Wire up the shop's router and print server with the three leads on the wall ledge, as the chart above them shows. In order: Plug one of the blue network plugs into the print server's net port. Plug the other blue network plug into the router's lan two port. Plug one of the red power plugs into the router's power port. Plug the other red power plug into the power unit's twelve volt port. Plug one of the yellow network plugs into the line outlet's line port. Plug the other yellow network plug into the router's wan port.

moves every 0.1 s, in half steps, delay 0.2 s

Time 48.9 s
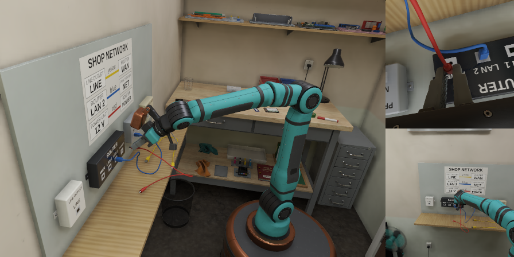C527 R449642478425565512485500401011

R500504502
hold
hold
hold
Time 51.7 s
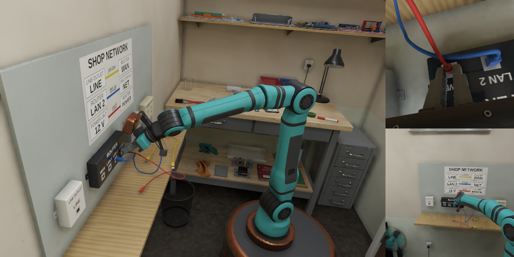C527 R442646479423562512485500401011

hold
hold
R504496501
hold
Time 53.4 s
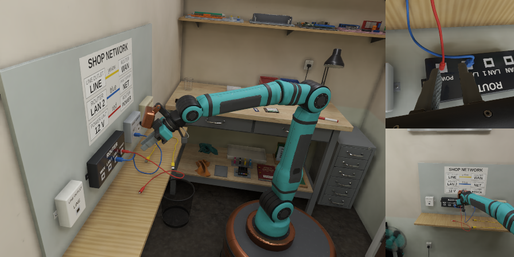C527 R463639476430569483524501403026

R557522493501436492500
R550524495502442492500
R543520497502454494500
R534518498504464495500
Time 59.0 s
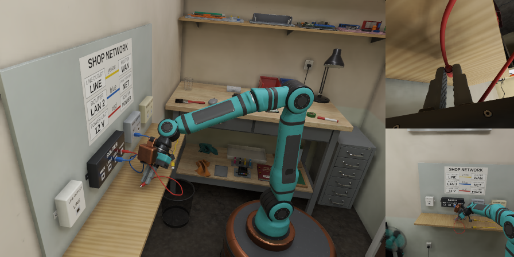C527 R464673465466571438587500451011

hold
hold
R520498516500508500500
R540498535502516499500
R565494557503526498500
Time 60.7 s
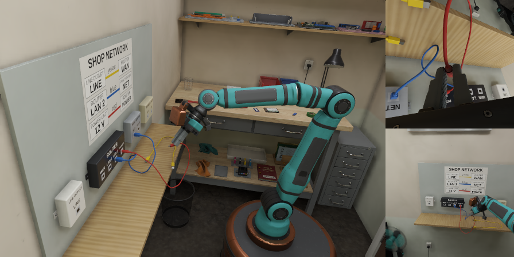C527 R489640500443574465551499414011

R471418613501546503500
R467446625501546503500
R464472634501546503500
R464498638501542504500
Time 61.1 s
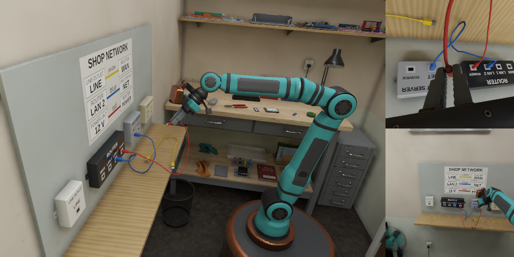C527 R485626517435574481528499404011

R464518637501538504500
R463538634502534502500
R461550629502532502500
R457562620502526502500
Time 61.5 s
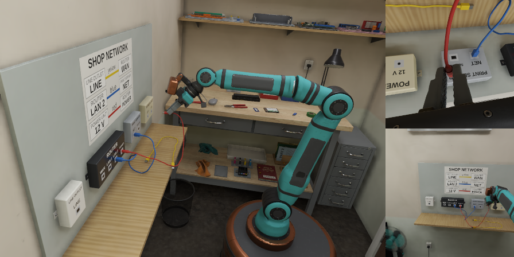C527 R478627540431572496506499400011

R455570608502522502500
R452570589502516502500
R452564569502512502500
R452552548
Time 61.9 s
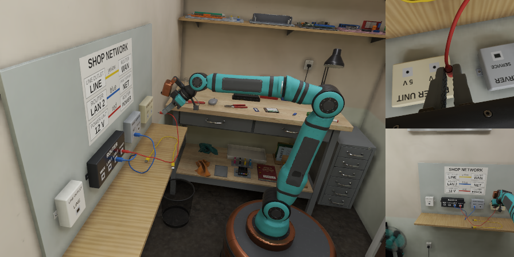C527 R471638559430572505492500400011

R457538530500504502500
R469520515
R487508506500500502500
hold
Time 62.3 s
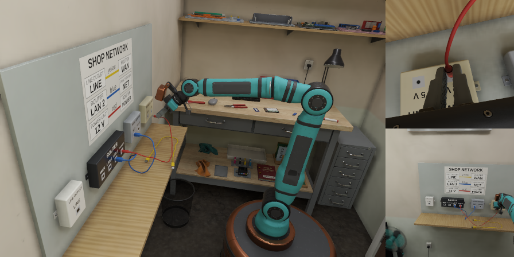C527 R463646565430571508489500401011

hold
hold
hold
hold
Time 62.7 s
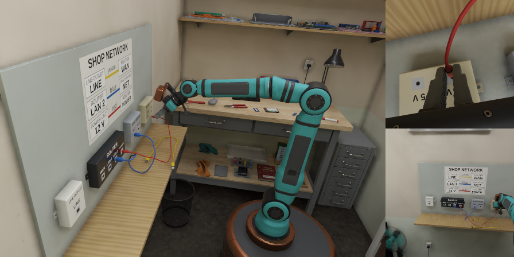C527 R463646565430571508489500401011

hold
R502498498
hold
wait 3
R498498500
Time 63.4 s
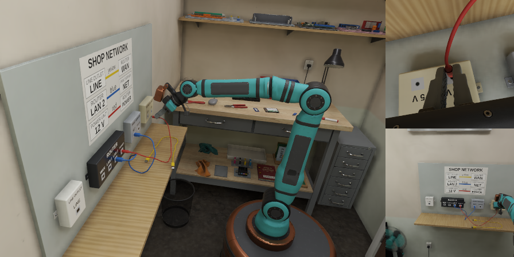C527 R462646565430571508489500401011

R492496501
R488496501500502500500
R488496501
R488498501
R488496501500500500500
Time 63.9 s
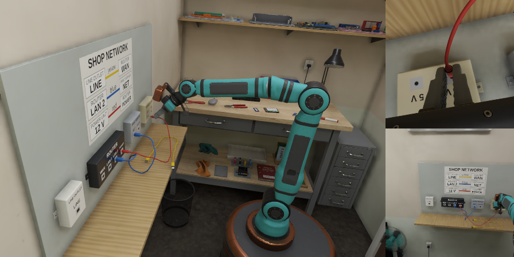C527 R461646565430571508488500401011

R488496501
R490498501
R490500499500500502500
R488500499500500504500
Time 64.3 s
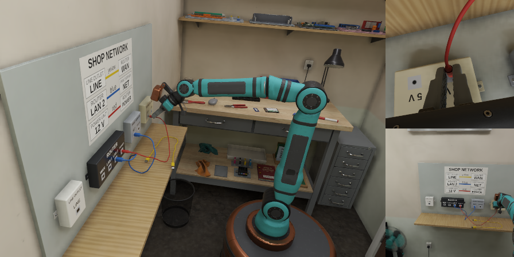C527 R459646566430571508488500401011

R484500500
R482500500500500504500
R482502500
R482502500
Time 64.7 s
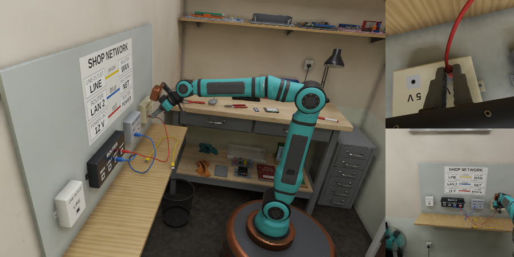C527 R457646566430571509488500401011

hold
R494500499
R498500498500498502500
hold
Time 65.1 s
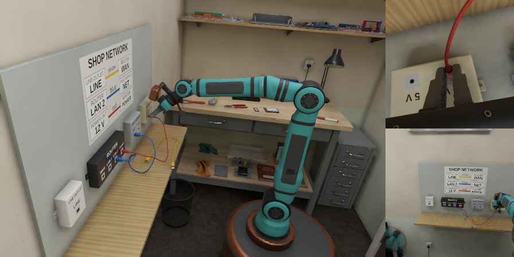C527 R456646566430571509488500401011

hold
hold
R498500498
hold
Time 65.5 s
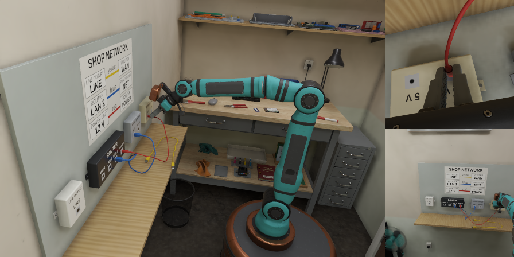C527 R456646566429570508488500401011

R500500498500500500518
hold
R502498498
hold
hold
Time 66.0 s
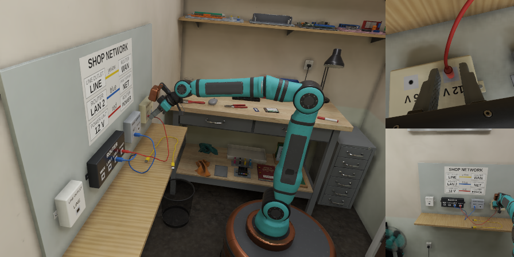C527 R456647566430571508488500401029

hold
hold
R525486493500496500500
R551472486500492500500
R583460471500478498500
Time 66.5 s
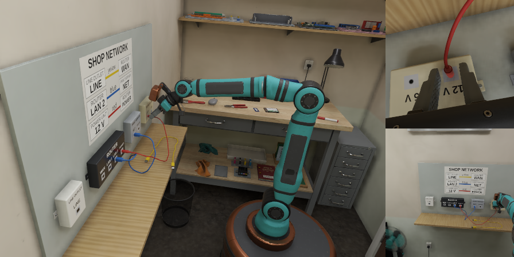C527 R457646566430571508489500401029

R602460456500464496500
R608470442500448494500
R605482433500438494500
R595494428500432494500
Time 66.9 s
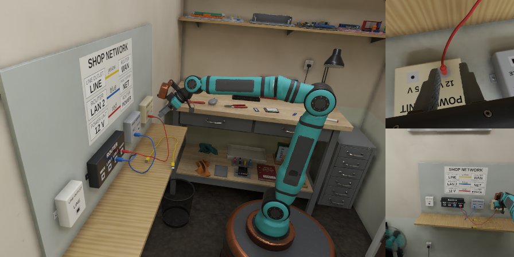C527 R472640560430572496506500400029

R586502426501430496500
R575512426499430496500
R568520425500430496500
R557526423500430496500
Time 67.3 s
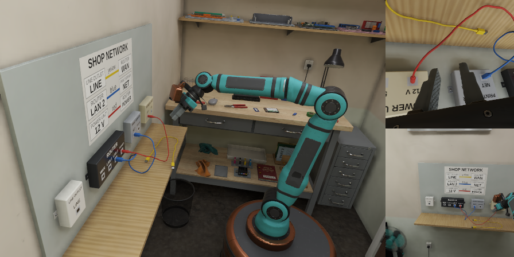C527 R487641548439574471544501410029

R550532423500430496500
R541542420501430496500
R533552418501430496500
R521564412502430496500
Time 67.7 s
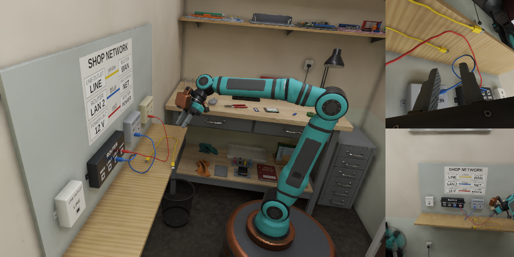C527 R496646535456575451575500434029

R507574409500432497500
R490580414501442497500
R476580421499454498500
R470568438500468500500
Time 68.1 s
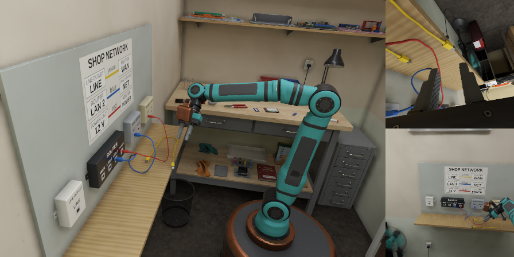C527 R497658520479576439594500467029

R469552457
R480530476500492500500
R489512488
hold
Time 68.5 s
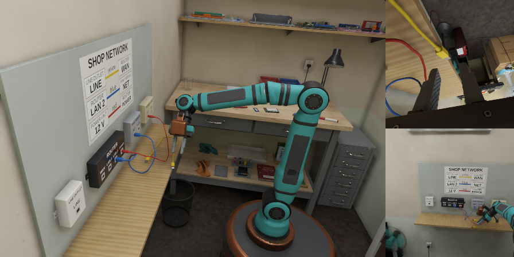C527 R492668512488577437598500481029

hold
hold
R495514493500494500500
R489528488500490500500
R485542483500488500500
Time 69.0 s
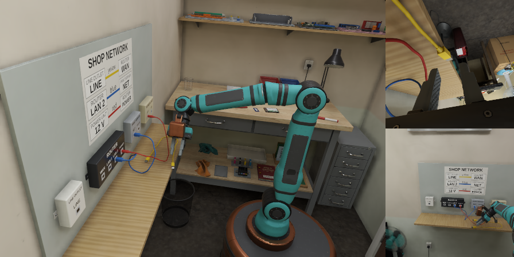C527 R492668511488577437598500481029

R487542480500488500500
R493536481
R496530486500494502500
R499518492
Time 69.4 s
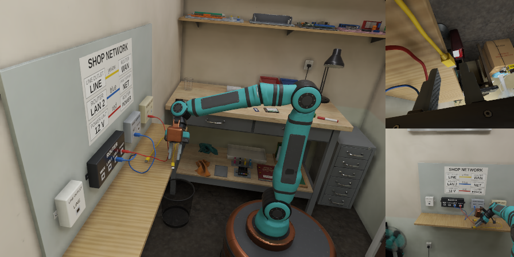C527 R489675508493577436599499488029

R501510494
hold
R502500498
hold
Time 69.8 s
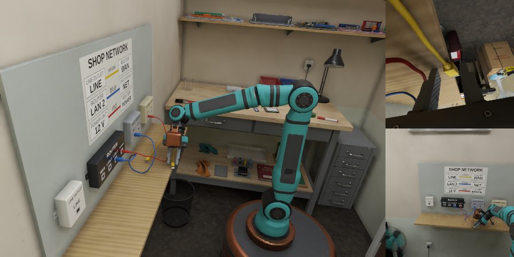C527 R489678507493577436599500490029

R502498500500500500472
R502498500
hold
hold
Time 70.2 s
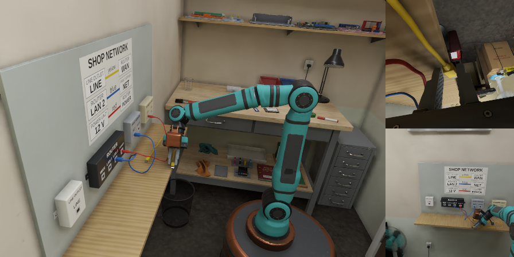C527 R489679507493577436599500490014

R502494500
R502486500
R502472500
R502458500
R502458500
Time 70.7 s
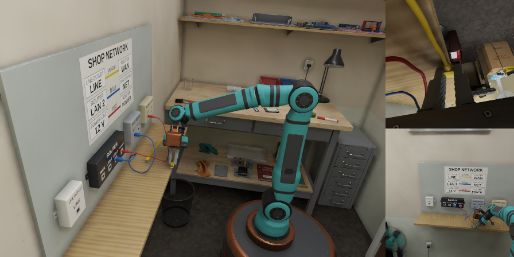C527 R489677507493577436599500490013

R502470500
hold
hold
hold
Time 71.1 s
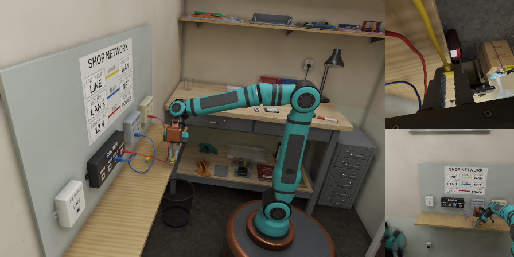C527 R489672507493577436599500490013

R518474498
R534448496
R544408495500502500500
R542382496498504500500
R532360497496508500500
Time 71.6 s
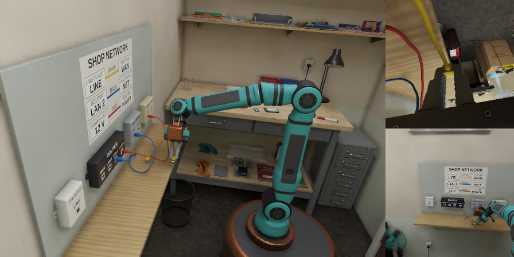C527 R492667507493577436599500490013

R524348499492510501500
R519340504488516502500
R515336506482520503500
R513334508479528506500
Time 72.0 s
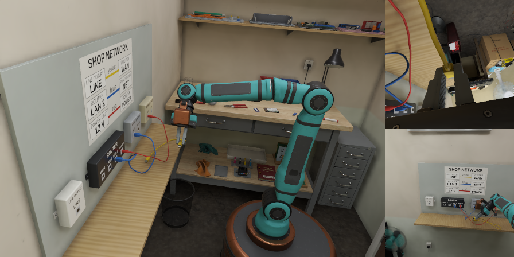C527 R497644506490575435599500485013

R511334506475532507500
R510332506474536510500
R506332505472540512500
R501332502469544515500
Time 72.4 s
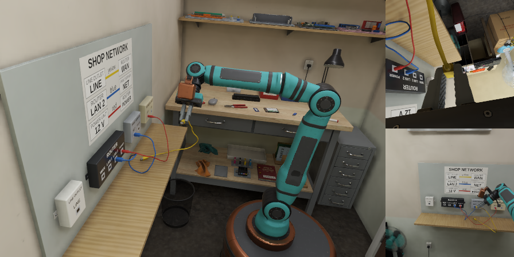C527 R499616507477567429595500469013

R497330499468548518500
R494330496469550522500
R490328494469550525500
R484328494470550528500
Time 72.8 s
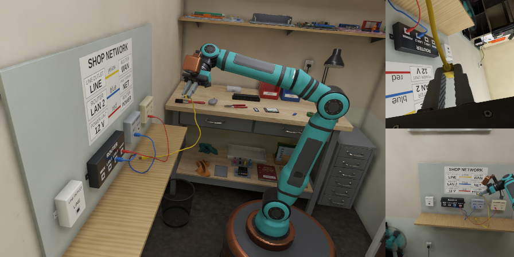C527 R499589508454552428584500446013

R478328495473550527500
R472330496476546527500
R469332498480542527500
R466344500484536526500
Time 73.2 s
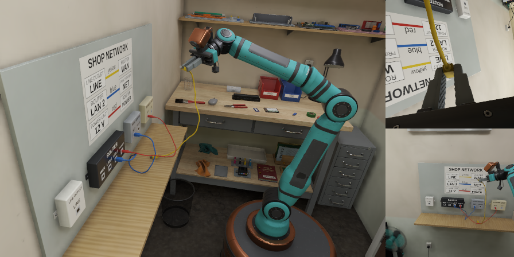C527 R495560507429533438566501425013

R466360502487530521500
R469386504492522516500
R473412503493516512500
R483446502
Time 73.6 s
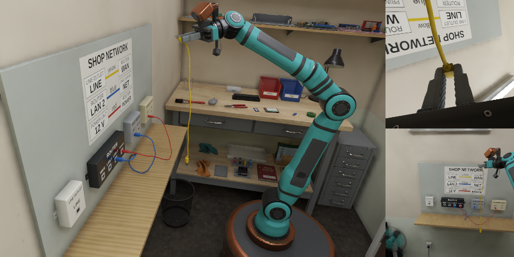C527 R490535507415519451550501413013

R493472501
hold
hold
hold
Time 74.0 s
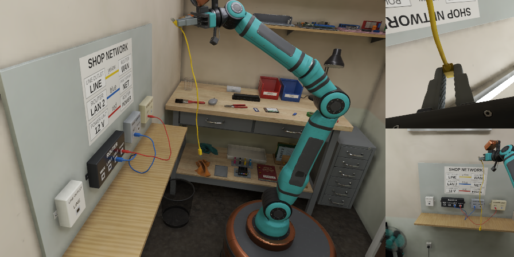C527 R487527507412514455545501411013

R502498501
hold
hold
R500496482
